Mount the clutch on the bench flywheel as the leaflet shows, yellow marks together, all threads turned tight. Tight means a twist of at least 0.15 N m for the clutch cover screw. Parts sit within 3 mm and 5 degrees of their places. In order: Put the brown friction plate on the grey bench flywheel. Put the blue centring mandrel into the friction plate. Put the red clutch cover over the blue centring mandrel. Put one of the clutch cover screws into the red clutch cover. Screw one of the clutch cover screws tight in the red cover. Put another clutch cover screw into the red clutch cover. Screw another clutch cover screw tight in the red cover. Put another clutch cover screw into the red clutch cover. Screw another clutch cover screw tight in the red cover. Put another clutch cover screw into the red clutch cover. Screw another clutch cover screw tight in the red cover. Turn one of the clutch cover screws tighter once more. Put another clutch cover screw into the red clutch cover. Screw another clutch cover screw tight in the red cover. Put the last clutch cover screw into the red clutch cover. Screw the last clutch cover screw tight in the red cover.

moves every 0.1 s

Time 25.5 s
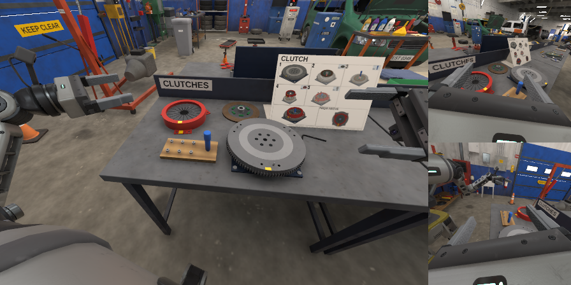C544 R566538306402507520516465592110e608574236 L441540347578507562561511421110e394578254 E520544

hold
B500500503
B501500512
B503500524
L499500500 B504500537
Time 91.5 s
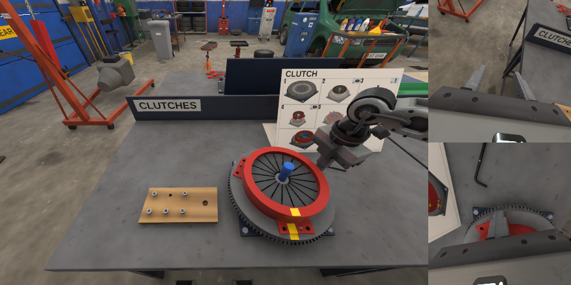C544 R580591315502600501530501405000e625531259 L368552306494565576600500508060e380542197 E500544

R505500488
R501499508
R497500521
R490500516
R488500503
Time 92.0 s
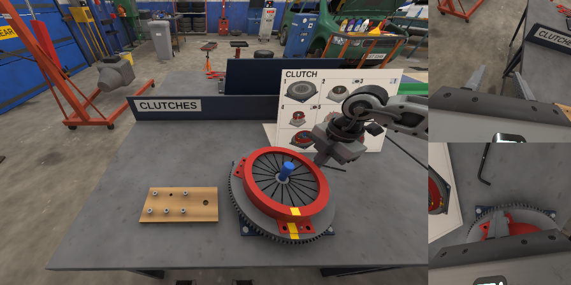C544 R579592319501600499531499405000e624532262 L368552307494565576600500508060e380542198 E500544

R495500489
R501500477
R506500476
R505500487
R501499508e498496506
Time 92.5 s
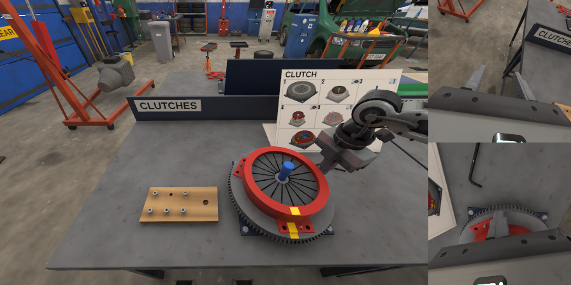C544 R581591313501600500531500405000e626531257 L368552307494564576600500508060e380542198 E500544

R497500521
R491500516
R488500503
R495500489
R500500477
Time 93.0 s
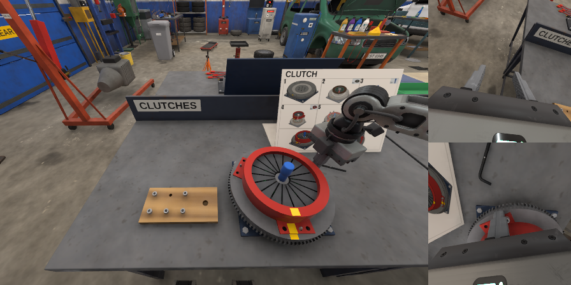C544 R580591317501600501530501405000e624531261 L368552306494565576600500508060e380542197 E500544

R506500475
R505500487
R501499508
R496500521
R491501516
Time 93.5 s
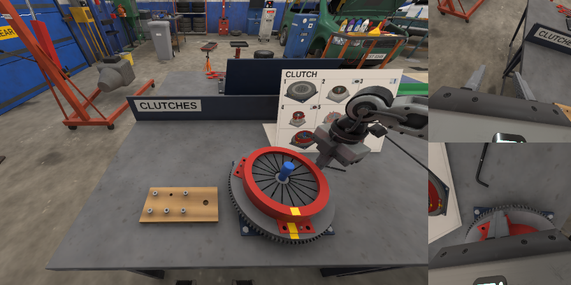C544 R580592318500600499531499405000e625531261 L368552307494565576600500508060e380542198 E500544

R489500503
R495500488
R500500477
R505500475
R505500487
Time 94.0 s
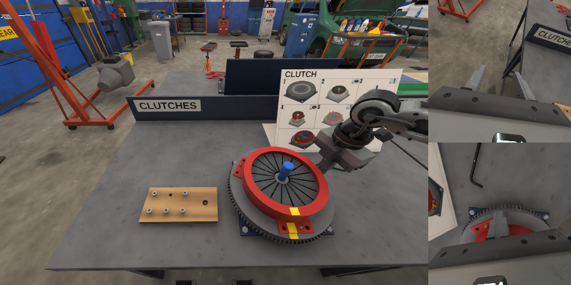C544 R581592313501600500531500405000e626531258 L368552307494564576600500508060e380542198 E500544

R501499508
R497500521
R491500516
R488500503
R494500488
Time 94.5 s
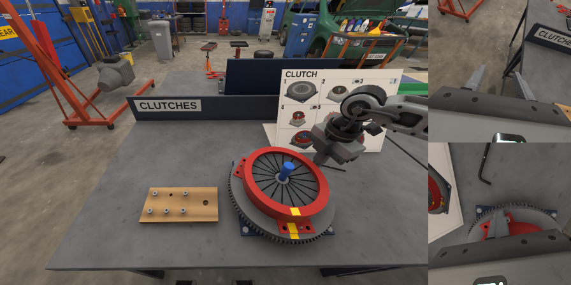C544 R579592319501600500531499405000e624532263 L368552307494565576600500508060e380542198 E500544

R500500477
R506500475
R505500486
R501500506
R497500520e494498516
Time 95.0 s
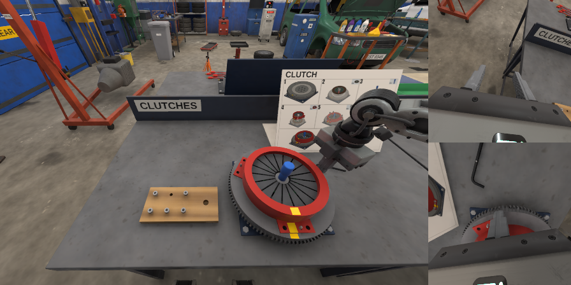C544 R582592315501600500531500405000e626531258 L368552307494564576600500508060e380542198 E500544

R491500516
R488499504
R494500489
R500500478
R505500476
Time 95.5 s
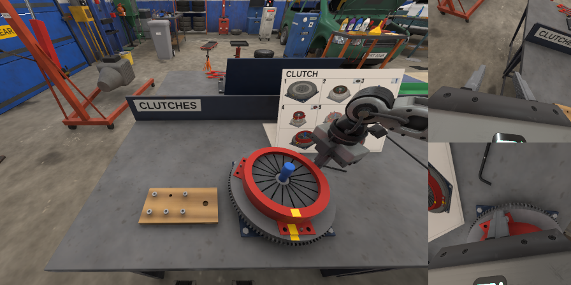C544 R579591317500600504530504405000e625531259 L368553306494565576600500508060e380542196 E500544

R510501480
R509501487494494500500
R507501493494488499526 L502498497
R502500499496489499500 L502498499
R498500505 L499501501
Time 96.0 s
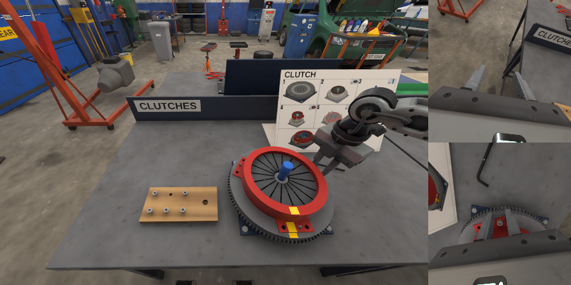C544 R581592317500600500541501409026e625531260 L368552307494564576600500508060e380542198 E500544

R498501503499499500500
hold
L501499499
hold
hold
hold
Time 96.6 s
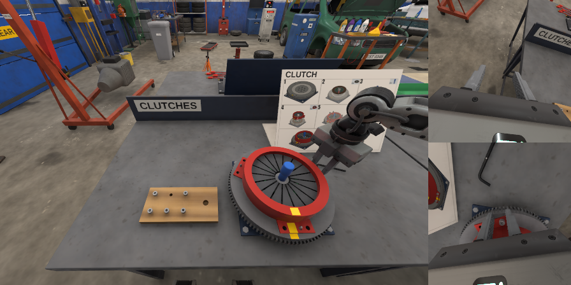C544 R581592317500600500542500409026e625531260 L368552307494565576600500508060e380542198 E500544

R495499497500498500494
R490499495500497500500
R490499495
R494500497500499500500
hold
